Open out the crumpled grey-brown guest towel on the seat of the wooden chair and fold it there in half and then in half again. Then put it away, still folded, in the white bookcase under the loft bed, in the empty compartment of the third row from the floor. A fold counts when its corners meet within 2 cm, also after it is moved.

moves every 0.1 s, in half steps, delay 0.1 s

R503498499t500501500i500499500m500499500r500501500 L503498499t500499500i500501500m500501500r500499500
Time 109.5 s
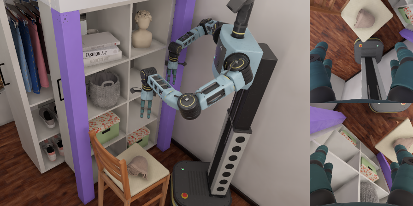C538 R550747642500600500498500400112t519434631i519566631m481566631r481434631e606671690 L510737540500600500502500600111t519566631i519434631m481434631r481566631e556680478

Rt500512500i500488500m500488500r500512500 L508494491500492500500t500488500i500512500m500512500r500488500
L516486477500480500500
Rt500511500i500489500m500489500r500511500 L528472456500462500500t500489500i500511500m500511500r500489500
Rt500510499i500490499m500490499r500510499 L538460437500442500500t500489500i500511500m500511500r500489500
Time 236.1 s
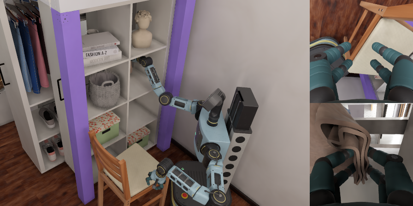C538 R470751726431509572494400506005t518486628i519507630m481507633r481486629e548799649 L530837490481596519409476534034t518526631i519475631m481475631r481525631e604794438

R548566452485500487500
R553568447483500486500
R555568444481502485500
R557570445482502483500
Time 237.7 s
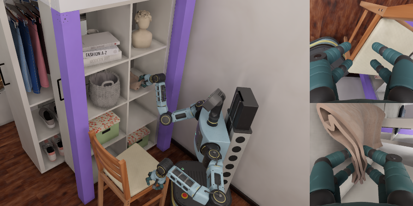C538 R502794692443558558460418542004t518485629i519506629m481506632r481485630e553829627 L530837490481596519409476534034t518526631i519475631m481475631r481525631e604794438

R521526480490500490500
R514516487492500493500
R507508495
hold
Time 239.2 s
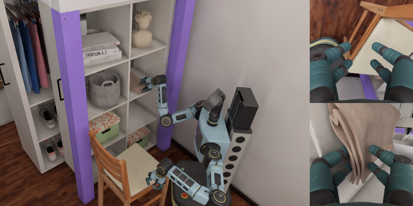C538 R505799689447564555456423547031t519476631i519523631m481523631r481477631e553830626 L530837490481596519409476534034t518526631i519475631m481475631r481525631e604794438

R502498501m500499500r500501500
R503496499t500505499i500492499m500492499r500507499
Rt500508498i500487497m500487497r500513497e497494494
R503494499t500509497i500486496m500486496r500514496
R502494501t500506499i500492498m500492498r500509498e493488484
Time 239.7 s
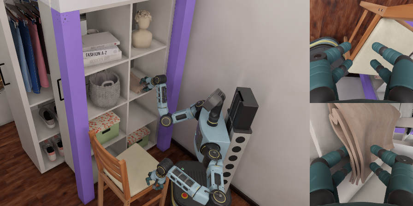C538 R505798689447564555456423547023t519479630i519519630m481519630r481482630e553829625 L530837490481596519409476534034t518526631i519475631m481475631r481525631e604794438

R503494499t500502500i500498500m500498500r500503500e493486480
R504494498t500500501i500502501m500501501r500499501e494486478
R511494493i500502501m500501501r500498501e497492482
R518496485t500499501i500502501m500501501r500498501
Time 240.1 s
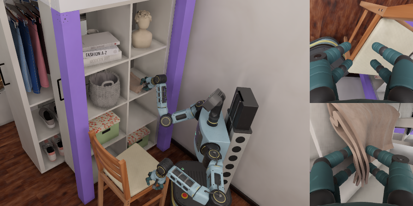C538 R505798688446564555456423547016t519482630i519515629m481516629r481486629e552827623 L530837490481596519409476534034t518526631i519475631m481475631r481525631e604794438

R524498479i500502501m500501501r500498501
R529498473i500502501m500501501
R532498468
R535498460500500500500
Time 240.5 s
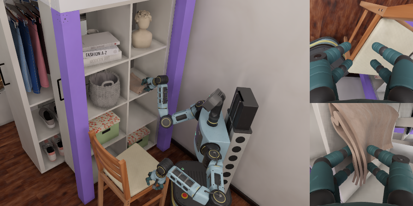C538 R509797685446564555456423546020t519481631i519517630m481518630r481483630e552828619 L530837490481596519409476534034t518526631i519475631m481475631r481525631e604795438

R539496448503500502500
R541492436505500503500r500499500
R542486423504500505500i500501500
R541484415504500505500
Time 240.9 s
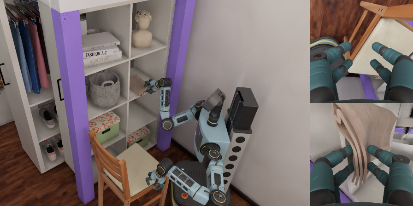C538 R515796676446562556457422545020t519481631i519518630m481518631r481482630e555832614 L530837490481596519409476534034t518526631i519475631m481475631r481525631e604795438

R535484419504500505500m500501500
R527486433
R518492457t500494501i500506501m500506501r500493501
R510496478502500501500
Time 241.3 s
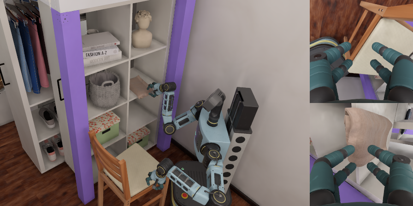C538 R520794665444559558459419543021t519481631i519519630m481519631r481482630e557833610 L530837490481596519409476534034t518526631i519475631m481475631r481525631e604795438

R504498493m500505500
Rt500498500i500503500m500503500r500497500
hold
hold
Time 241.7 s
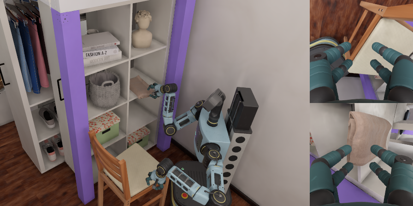C538 R521793662444559558459419542032t519475631i519524631m481524631r481476631e558834609 L530837490481596519409476534034t518526631i519475631m481475631r481525631e604795438

hold
hold
hold
R501500503
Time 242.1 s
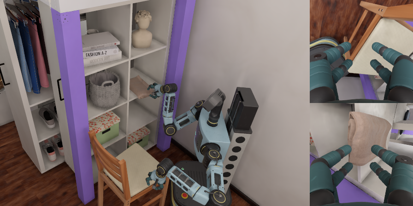C538 R521793662444559558459419542033t519475631i519525631m481524631r481475631e558834609 L530837490481596519409476534034t518526631i519475631m481475631r481525631e604795438

hold
hold
hold
hold
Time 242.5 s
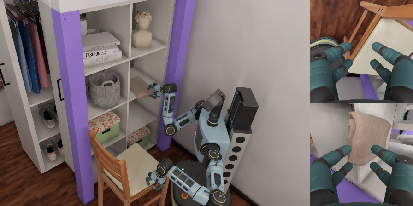C538 R521793662444559558459419542033t519475631i519525631m481524631r481475631e558834609 L530837490481596519409476534034t518526631i519475631m481475631r481525631e604795438

hold
hold
hold
hold
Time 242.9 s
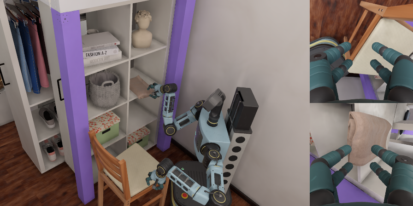C538 R521793662444559558459419542033t519475631i519525631m481524631r481475631e558834609 L530837490481596519409476534034t518526631i519475631m481475631r481525631e604795438

hold
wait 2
R490496517497500498500t500511500i500489500m500489500r500511500
R477488533495500497500t500506499i500491498m500491498r500509498
R458480557492500493500t500504500i500496500m500496500r500504500
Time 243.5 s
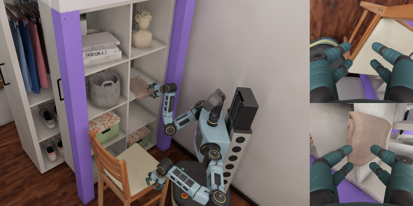C538 R519793664444560558458420543021t519482631i519519631m481518631r481481631e556832610 L530837490481596519409476534034t518526631i519475631m481475631r481525631e604795438

R443472576491500492500t500504500i500495500m500495500r500505500
R431474588490500490500t500509497i500489496m500489496r500511496
R426480593486500488500t500504500i500497500m500497500r500503500e460422546
R424492592485500487500t500507498i500490497m500490497r500509497e465418540
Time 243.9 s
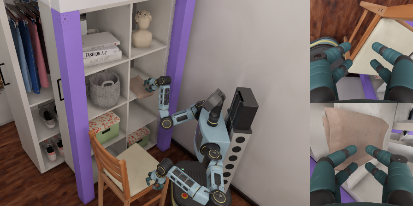C538 R510790675448565555455424547009t519487630i519512629m481512630r481488629e551825615 L530837490481596519409476534034t518526631i519475631m481475631r481525631e604795438

R422502591483498486500t500511495i500483492m500483492r500517492e471420543
R424512585481498485500t500502500i500498500m500497500r500502500
R429518579483498486500t500495502i500507503m500507503r500494503
R444528562487500490500
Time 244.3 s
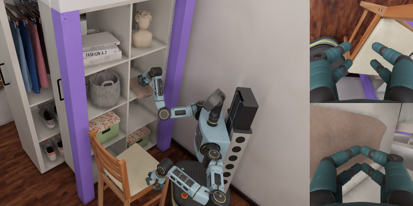C538 R497791690455576547447435555001t519491629i519507628m481508629r481492629e545809625 L530837490481596519409476534034t518526631i519475631m481475631r481525631e604795438

R460536546494500494500
R474540529497500498500r500497501
R483540518
R491532511
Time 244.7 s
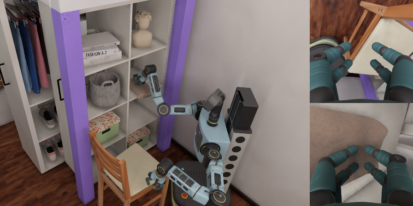C538 R491797696458579544445439557010t519487631i519513631m481513631r481487631e545808629 L530837490481596519409476534034t518526631i519475631m481475631r481525631e604795438

R496524507
hold
hold
Rt500499501
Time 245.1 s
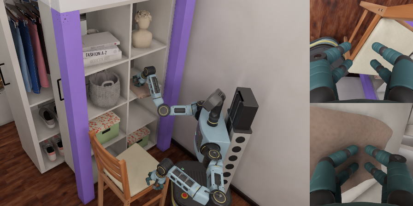C538 R491799697457579544445439557010t519487630i519513631m481513631r481487630e546810629 L530837490481596519409476534034t518526631i519475631m481475631r481525631e604795438

hold
Rt500498501r500498501
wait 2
R497504505t499497500r500497501
R494504510t499497501r500497502
R488504516
R483506522
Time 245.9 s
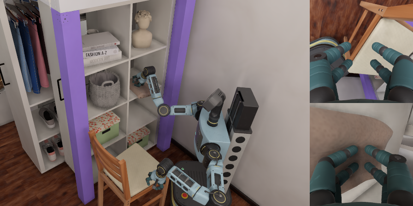C538 R490799697457579544445439557011t518486631i519513631m481513631r481487631e546810629 L530837490481596519409476534034t518526631i519475631m481475631r481525631e604795438

R475506527t500498501r500497501
R470506531
R468506535
R468506535t501497501
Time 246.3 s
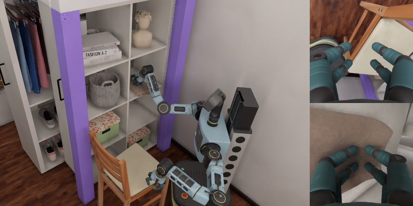C538 R486799702458579544445439557011t518486631i519513631m481513631r481487631e545806633 L530837490481596519409476534034t518526631i519475631m481475631r481525631e604795438

R468506535
R467506537
R467506537r500496501
R468506535
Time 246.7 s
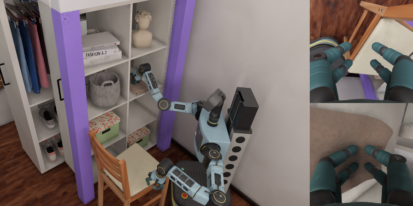C538 R481799707458579544445439557011t519486631i519513631m481513631r481487631e546802638 L530837490481596519409476534034t518526631i519475631m481475631r481525631e604795438

R473506531
R479506525
hold
hold
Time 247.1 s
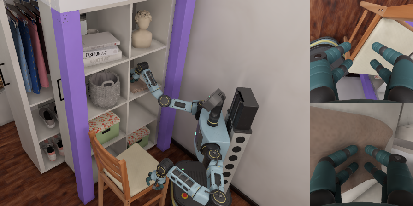C538 R477799710458579544445439557011t519486631i519513631m481513631r481486631e546798642 L530837490481596519409476534034t518526631i519475631m481475631r481525631e604795438

R496506507
hold
hold
hold
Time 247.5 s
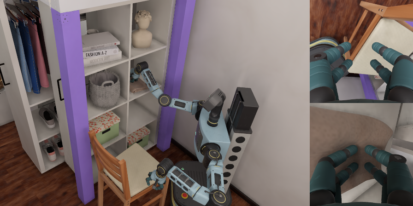C538 R477799711457579544446439557011t519486631i519513631m481513631r481486631e546797642 L530837490481596519409476534034t518526631i519475631m481475631r481525631e604795438

R500500504t500491500i500506500m500507500r500490501
R501492503t500477500i500518500m500518500r500475500
R501482503t500471499i500520500m500520500r500470499
R503470499t500472499r500469498
R509460492503500502500t500477498r500474498
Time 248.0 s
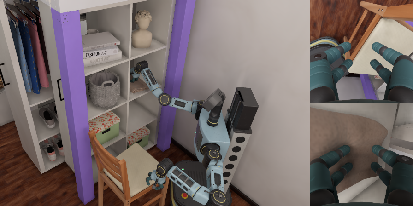C538 R477797711457579544446439557043t519469631i519529631m481529631r481471631e546796643 L530837490481596519409476534034t518526631i519475631m481475631r481525631e604795438

R516450484504500505500r500481498
R528442472509500508500t500495500i500498500m500497500r500494500
R542440459510500510500t500515501i500485498m500485498r500519500
R560454440512500511500t500528499i500472492m500472492r500538496
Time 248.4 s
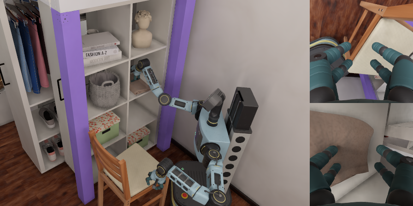C538 R479789709455576546447435555064t519453629i519533631m481533631r481452629e546794641 L530837490481596519409476534034t518526631i519475631m481475631r481525631e604795438

R576470424512500511500t500533494i500463485m500464485r500547488
R586486411510500510500t500501501i500501501m500502501r500501501
R591494405510500510500t500489503i500523506m500523506r500484504
R593500401509500508500i500530508m500529508e512570419
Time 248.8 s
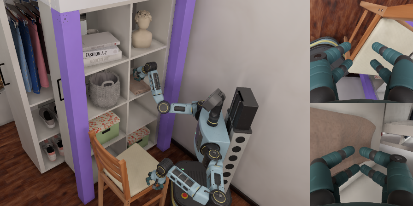C538 R492784695449569552453427550026t519473630i519515628m481515628r481479629e545807628 L530837490481596519409476534034t518526631i519475631m481475631r481525631e604795438

R595506402509500508500t500493501m500519503e518568420
R591516402509500508500
R588526403509502508500r500498500
R585534404508502507500
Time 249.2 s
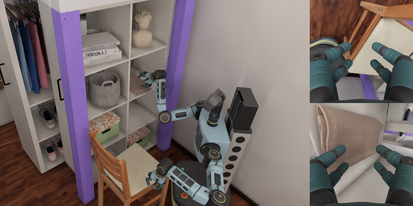C538 R505785681446563555456422545051t519466631i519533631m481533631r481467631e547815618 L530837490481596519409476534034t518526631i519475631m481475631r481525631e604795438

R582538409506500506500
R570534422504500505500e544566459
R555528440504500505500e538560485
R535520463e526542503
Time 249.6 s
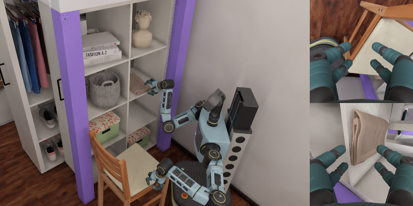C538 R518791666443558559460418541052t519466631i519534631m481534631r481466631e556830607 L530837490481596519409476534034t518526631i519475631m481475631r481525631e604795438

hold
hold
hold
hold
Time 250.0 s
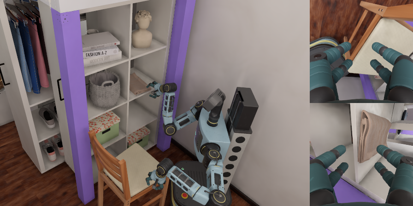C538 R520792663443557559460418541052t519466631i519534631m481534631r481466631e557833608 L530837490481596519409476534034t518526631i519475631m481475631r481525631e604795438

hold
R490492517498502499500
R475484536497502498500
R454474561495502497500
R440466581493504496500
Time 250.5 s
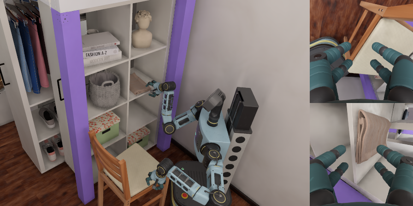C538 R517791666444559559460419542052t519466631i519534631m481534631r481466631e556831609 L530837490481596519409476534034t518526631i519475631m481475631r481525631e604795438

R430462594494504494500
R425462600494504494500
R424474601494504494500
R425488600491504495500
